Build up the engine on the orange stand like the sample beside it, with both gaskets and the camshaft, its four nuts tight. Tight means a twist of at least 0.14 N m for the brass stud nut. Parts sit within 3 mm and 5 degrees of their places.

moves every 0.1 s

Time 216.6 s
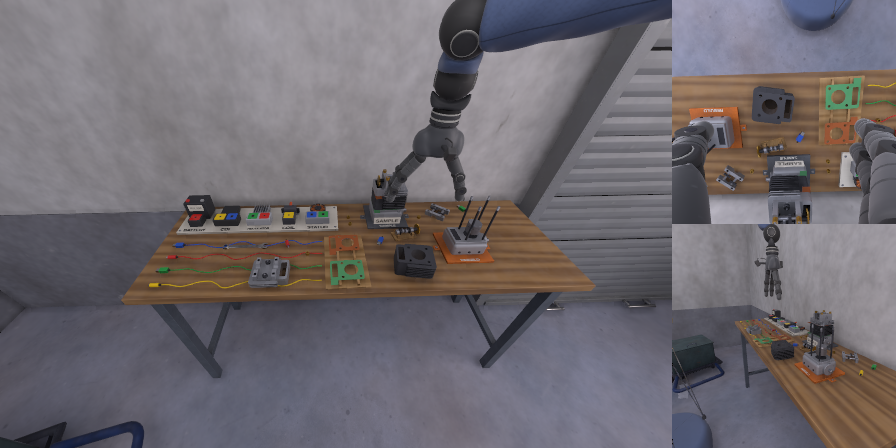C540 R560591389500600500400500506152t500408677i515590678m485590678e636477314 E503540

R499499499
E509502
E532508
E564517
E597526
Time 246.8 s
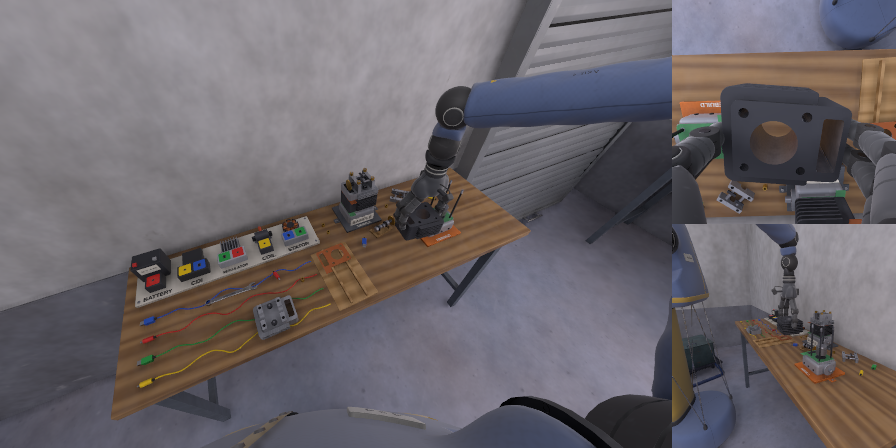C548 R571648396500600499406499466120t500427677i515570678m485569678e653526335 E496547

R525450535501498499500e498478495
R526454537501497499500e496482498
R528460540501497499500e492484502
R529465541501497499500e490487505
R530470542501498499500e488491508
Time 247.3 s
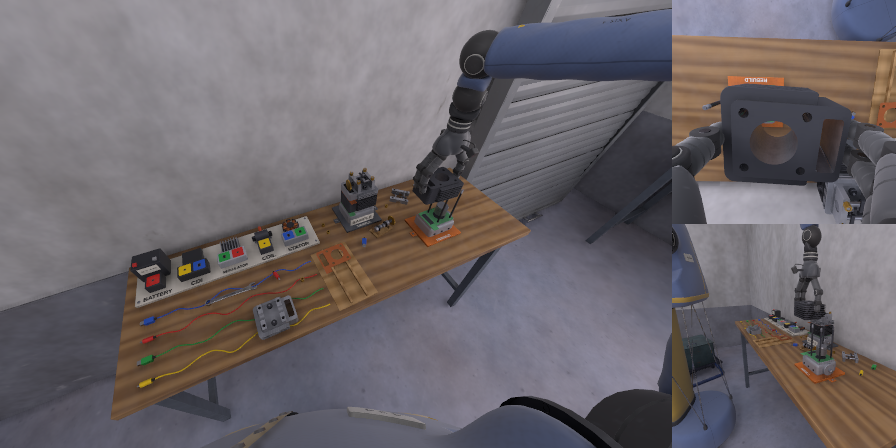C548 R585629415500600499408499462120t500427677i515570678m485569678e651517334 E496547

R530476541501498499500e485493511
R525487535501498499500e485499513
R519496526e486502513
R510503514501499498500e490506511
R504504505e495507507
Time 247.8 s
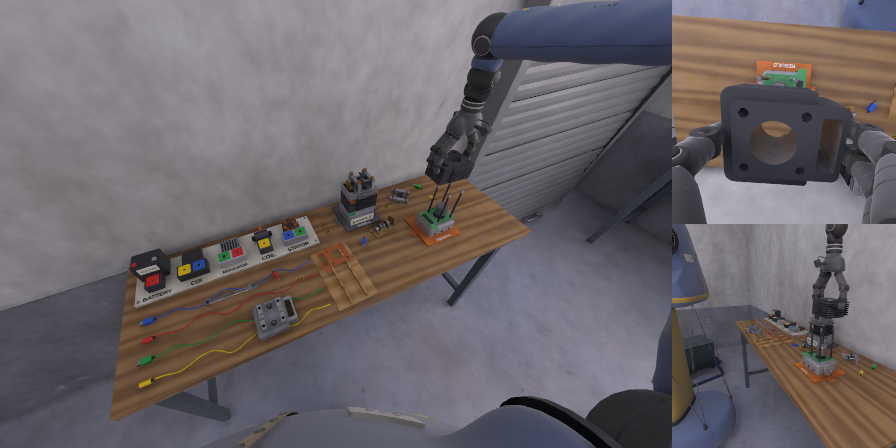C548 R599625434500600498409499458120t500427677i515569678m485569678e645516338 E496547

R500501500e497504504
Re497501503
hold
hold
R499494499501500499500
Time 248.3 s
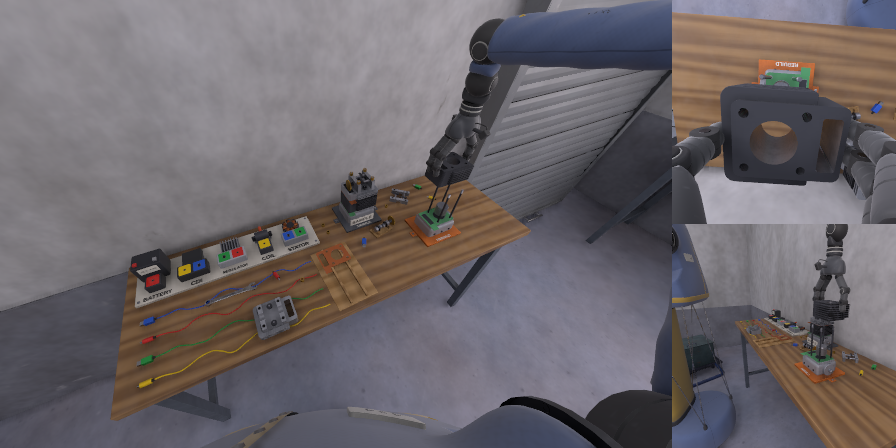C548 R600627435500600499409500458120t500427677i515569678m485569678e645516339 E496547

hold
R501493493
R503493487
R505494482501500499500
R506496480e513503489
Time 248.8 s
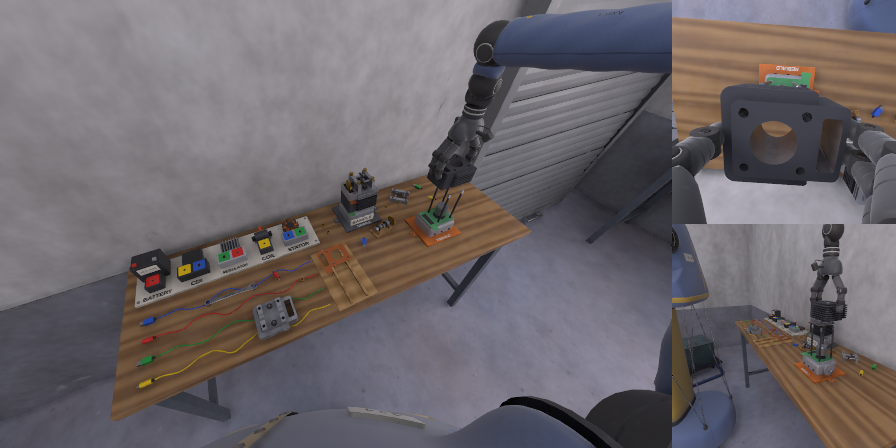C548 R602628430501600500409501458120t500427677i515569678m485569678e649517335 E496547

R504500485501499500500e509504493
R501503493e503505499
R499503498e498505504
R498502499e497503504
Re498503503
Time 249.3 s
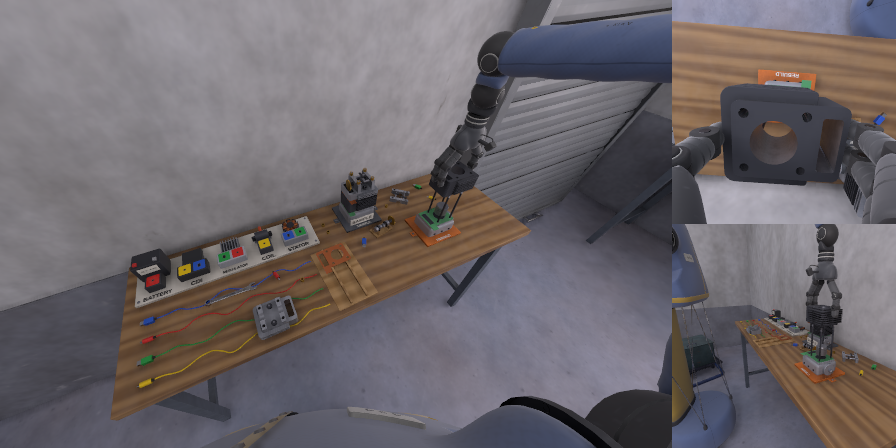C548 R603632427501600500410501457120t500427677i515569678m485569678e652518333 E496547

R499494498
hold
hold
hold
hold
R498494498501501499500
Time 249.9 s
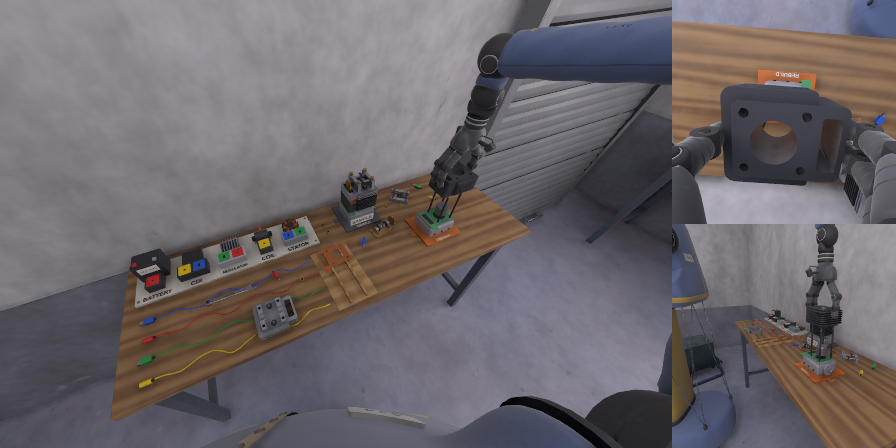C548 R603633427501600501410501457120t500427677i515569678m485569678e653519333 E496547

R498494498
R498494498500500499500
R499495499
R499497499
R499497498
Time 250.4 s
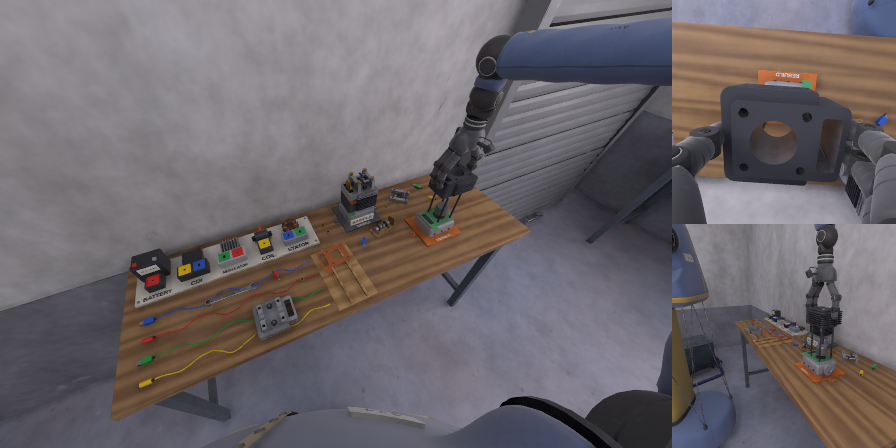C548 R603634427502600501409502458120t500427677i515569678m485569678e652519333 E496547

R499498498
R499497499
hold
hold
R498493498
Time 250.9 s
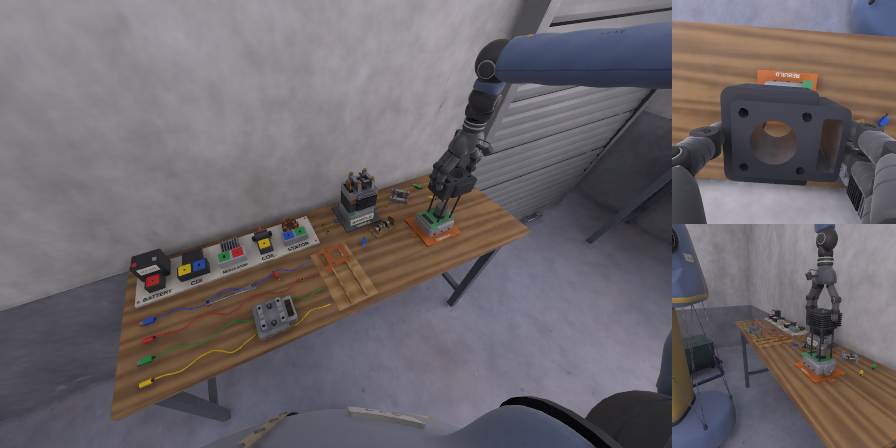C548 R603635427502600501409502458120t500427677i515569678m485569678e652520334 E496547

hold
hold
R499500499
R499508499e497507505
R499515498e497510506
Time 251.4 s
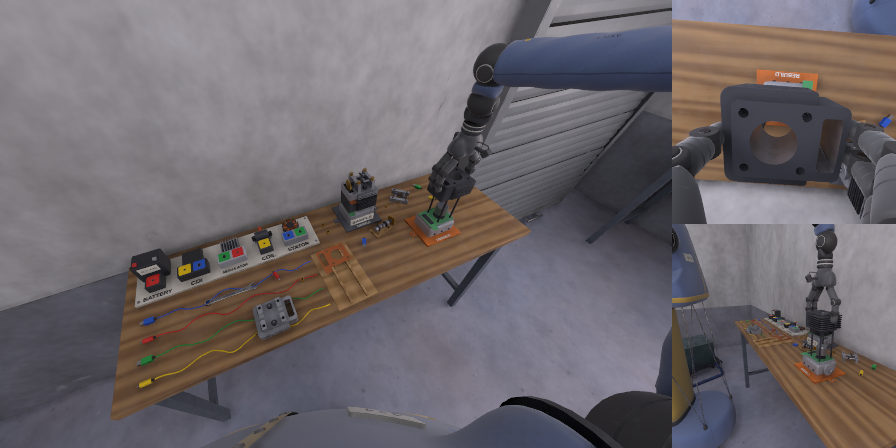C548 R603639427502600501409502458120t500427677i515569678m485569678e652522334 E496547

R499519499e497513507
R499521498e497514507
R499521498e497515507
R499521498e497516507
R499521498e496515507
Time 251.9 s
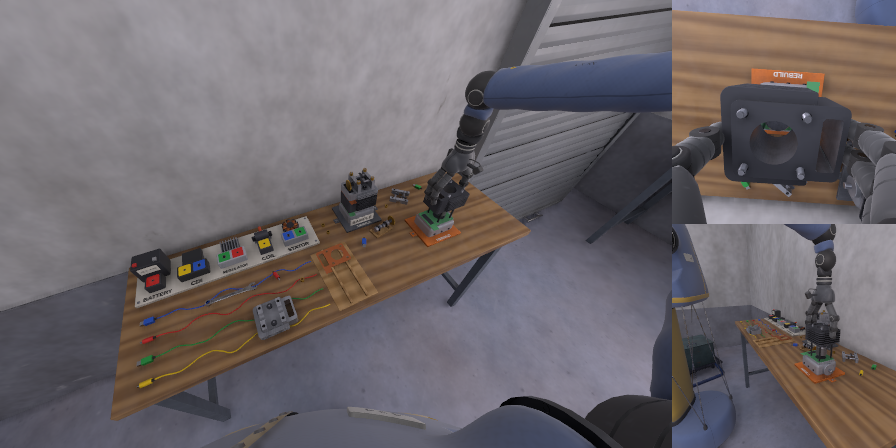C548 R603654427502600500409502458120t500427677i515569678m485569678e651529337 E496547

R499521498e496515507
R499520498e495513507
R499516499e496512506
R500511498e497512505
R500505499e497508504
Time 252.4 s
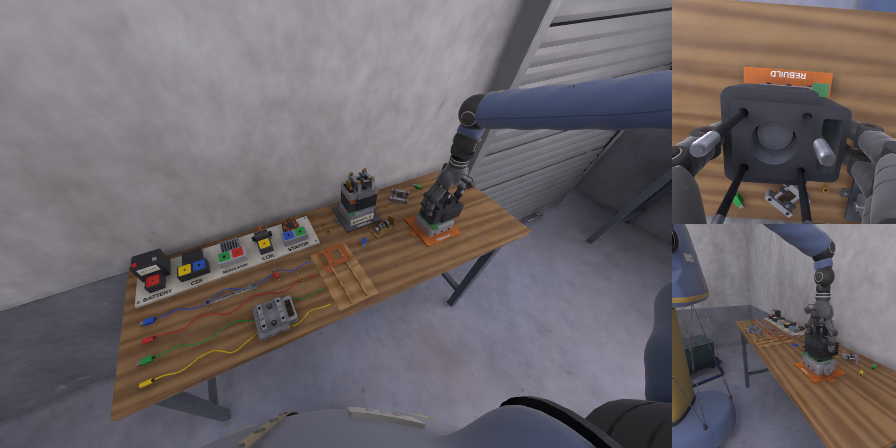C548 R603668427502600500409502458120t500427677i515569678m485569678e650536339 E496547

R499502498e496505504
R499498498e497503503
R499495498e497502503
R499496498e498505503
R499497498e498505503
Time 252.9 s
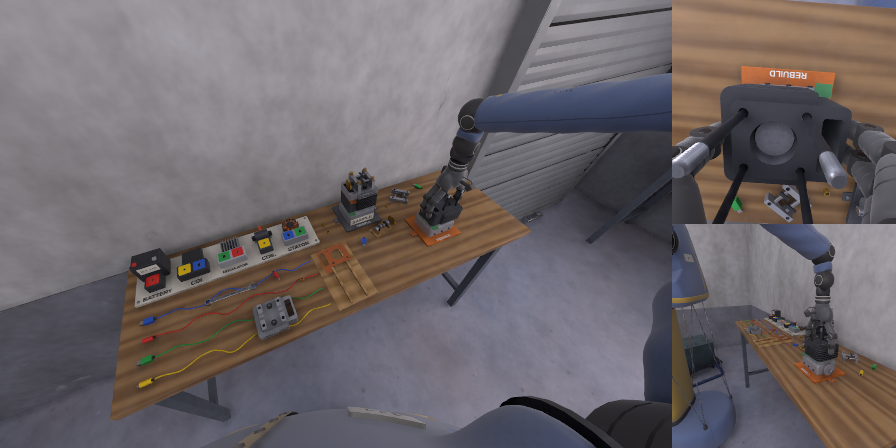C548 R603670427501600500409501458120t500427677i515569678m485569678e650537340 E496547

Re497502503
hold
hold
hold
R499501498t500525501i500480501m500480501
R499500498t500508501i500493501m500493501
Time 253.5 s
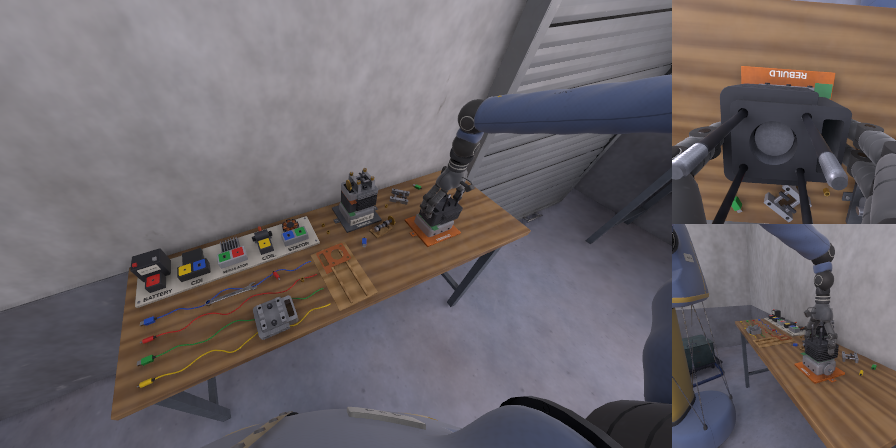C548 R603670427501600501409501458120t500427677i515569678m485569678e650537340 E496547

Rt500499500i500501500m500501500
R500499498t500498500i500502500m500502500
R500498498t500498500i500503500m500503500
R499496498t500497500i500504500m500504500
R499490499t500491500i500510500m500511500
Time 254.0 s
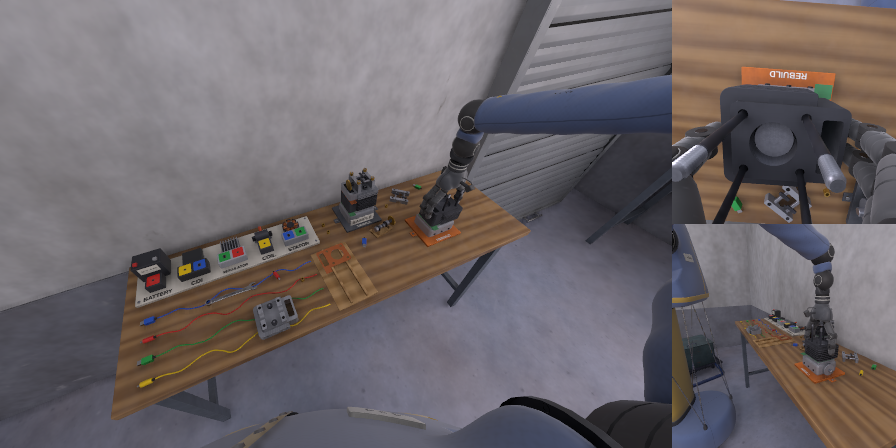C548 R603670427502600501409502458127t500423677i515573678m485573678e651537340 E496547

R499483499500500500500t500493500m500509500
R499473498t500496500i500506500e500488498
R497465498e500484497
R492462497e498483498
R488466495
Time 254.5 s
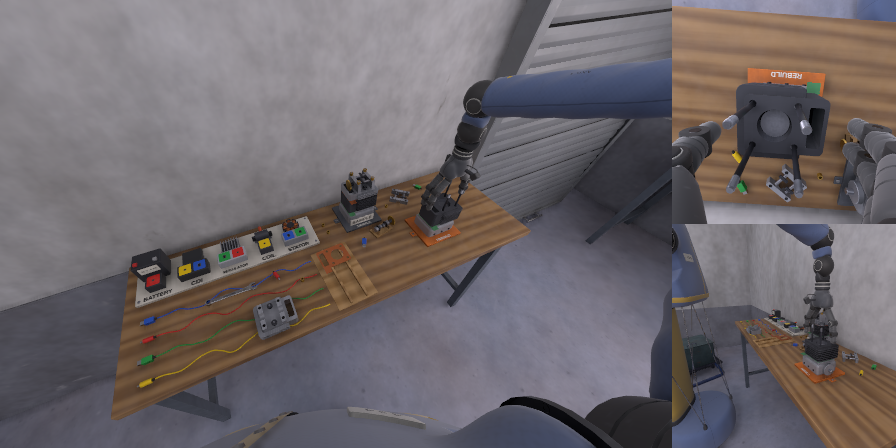C548 R602655426501600501409502458143t500417677i515582678m485582678e652529337 E496547

R482471494
R476476491
R470481488
R464484486
R458489484e487494510
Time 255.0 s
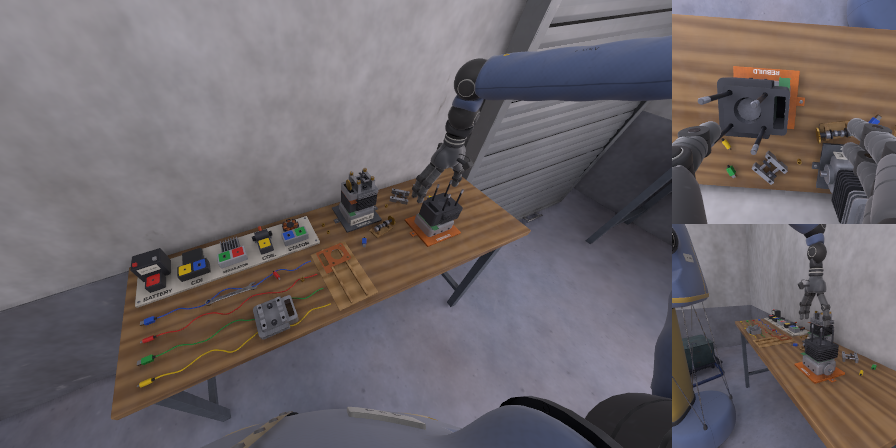C548 R588643421502600501409502458143t500416677i515581678m485582678e649523338 E496547

R453494482e485496512
R448500480499499501500e482501515
R446505479e480504517
R445509479e478507519
R445511479e476509520
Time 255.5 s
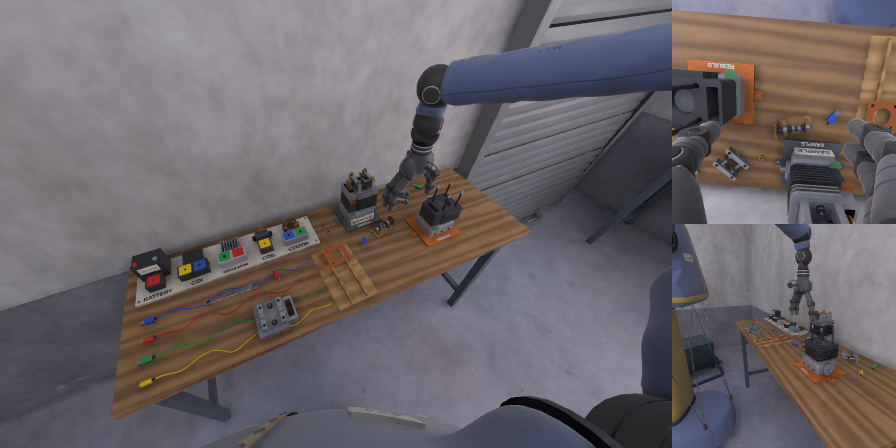C548 R563644412501600501410502457143t500416677i515581678m485582678e639523347 E496547

R445515478e473510521
R446517479e472512521
R448519480e470514521
R449522479e468516521
R450524480e468517520
